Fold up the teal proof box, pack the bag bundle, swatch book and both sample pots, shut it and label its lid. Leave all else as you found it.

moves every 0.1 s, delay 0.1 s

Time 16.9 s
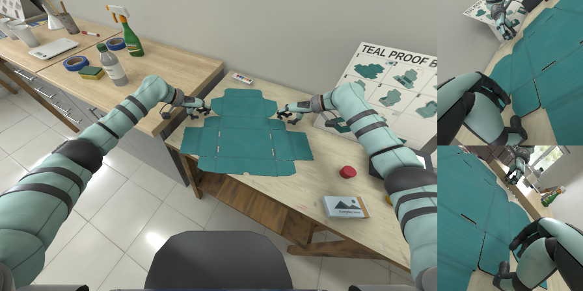C556 R570617363479597508410478537012t514522591i514557592m505537562e609582281 L486616370522597506405523477012t514478590i514443591m505463562e421580299 E500548

R503512498 L505512497500499500500
R502510498 L504510497
R500507498 L502508497
R499505499 L500506498
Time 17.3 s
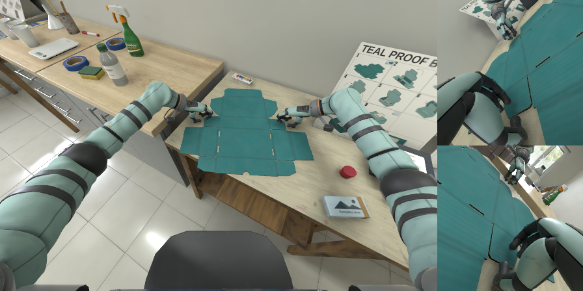C556 R571622363479597508410478537012t514522591i514557591m505537562e608584281 L489622369522597506406523476012t514478590i514443591m505463562e423582298 E500548

R499503499
R499502499500499500500
R499502500 Lt501501501
Rt501499501 Lt501502501
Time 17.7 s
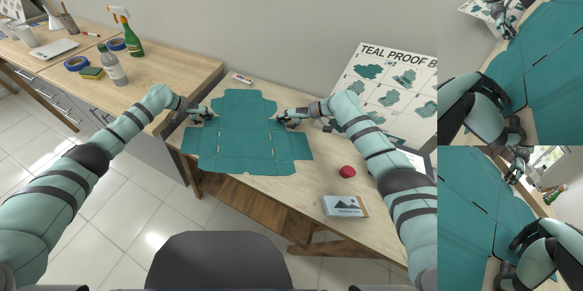C556 R571623364479598508409478536011t514523590i514557591m505537562e608584282 L489623369522597506406523476011t514477590i514443591m505463562e423582299 E500548

R498502500
R496501500t501498501 L502501499
R493501500 L505500499
R492501499 L507500499
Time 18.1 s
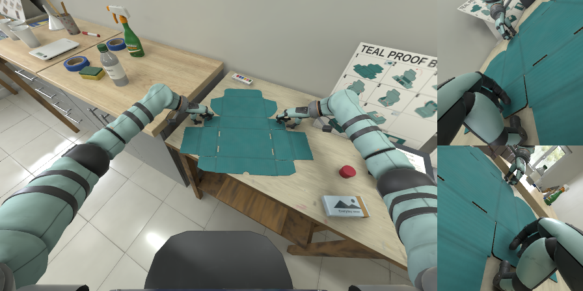C556 R571623364480598508409478536012t514522590i514557591m505537562e607584282 L489623369522597506406522476012t514478590i514443591m505463562e424582299 E500548

R493500499 L506499499t501501501
R495497499 L504497498
R497495499t501500501 L502494498t502500501
R497493499 L502492498
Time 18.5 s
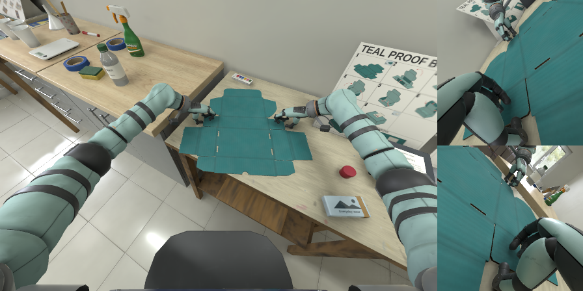C556 R569622363480598508409478536014t514520591i514557591m505537562e607584282 L491622369521598506406522476014t514480591i514443591m505463562e424582299 E500548

R497491499t501502500 L502491498t502498500
R496490498 L502490498
R495490498t501503498 L503489498t501496498
R494489499t502504498 L505489498
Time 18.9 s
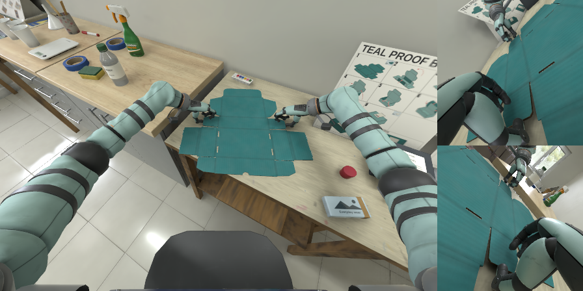C556 R568619363480598508409478536015t514519592i514557591m505537562e608583282 L491619368522597506406523476016t514482593i514443591m505463562e423581299 E500548

R492488500t502505497 L507488498t501494497
R490488500t502506497 L509487498
R488488500t502507497 L511488499t502493497
R485490500t502507497 L514490499t502492497
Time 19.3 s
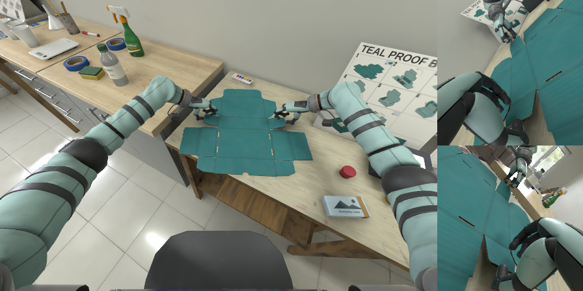C556 R566614364480598508409478536015t513519591i514557591m505537562e609581283 L493614369522597506406522476016t513482591i514443591m505463562e424578301 E500548

R484492501t503507497 L516491499t502492497
R483495501t503507498 L517495499t502492498
R482497502t503505500 L517497499
R482498501t502503502 L518498499t501497502
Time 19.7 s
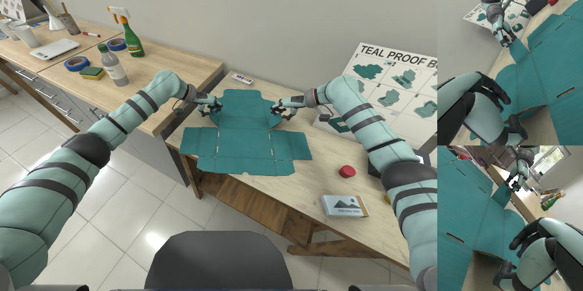C556 R562610365480598508409478536010t514524586i514557591m505537562e608580285 L498610369522597506406523476010t515476586i514443591m505463562e426577303 E500548

R481499501t500497504i499503500 L518499499500500499500t501503505i500497500
R480500501502500505500t499494506 L518500499501500495500t500506506
R479501501504500509500t499491507 L520501499503500491500t499509507
R479502502505501511500t498489506i499504500 L521502499503500489500t498512505i500496500
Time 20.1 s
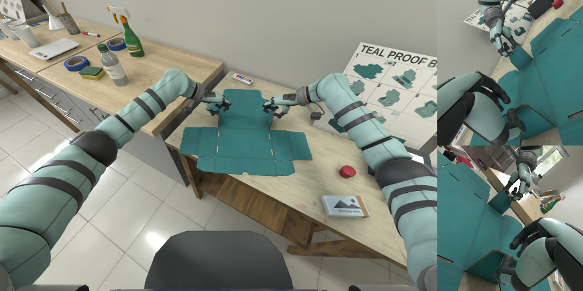C556 R553609365475596510411473536010t516525588i514559592m505537562e605583285 L507609368527596506407527476010t516474589i514441591m505463562e431579303 E500548

R480502500505501511500t498490504i500503500 L519502497503500488500t497511504i499497500
R483505498505500511500t498491502 L515505496504499488500t497510503
R487510498504500510500t499493501 L511510497503499489500t498507501
R490512499502500506500t499496500 L508512498502500494500
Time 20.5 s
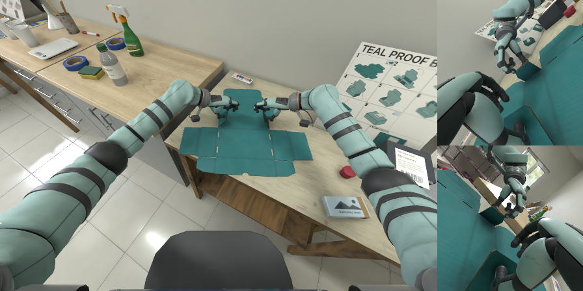C556 R545611365461591516416458534022t514515593i514562592m505537562e601589283 L515611367541591510412542477023t513486593i514438591m505463562e434584300 E500548

R493512500t500499499 L506511498t500501498
R497511499 L502511498t500499498
R500510499t500502499 L499510499t501498498
R500508499t500502499 L498507499t501498499
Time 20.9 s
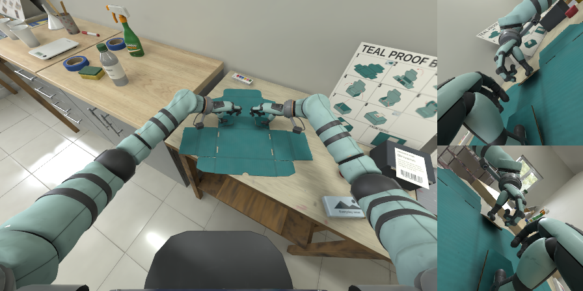C556 R542617365457588517418453533025t513512592i514562592m505537562e597593282 L518617367546588511415547478025t513488591i514437591m505463562e438588298 E500548

R501505499t500502499 L498505499t501498499
R500504499t500502500 L498503499t501498499
Rt500501500
L500502500500500499500t501499500
